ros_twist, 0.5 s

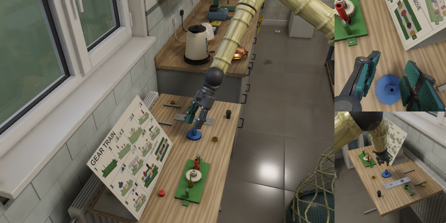R 813 -117 109, 44 38 -82, 64 -77 -1, 46. Camera 874 882 924, 5 -80 -60, -100 -1 -6

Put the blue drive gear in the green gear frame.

twist: {linear: {x: -0.002, y: -0.044, z: -0.028}, angular: {x: 0.00, y: 0.00, z: 0.00}}
gripper: {position: 0.046}
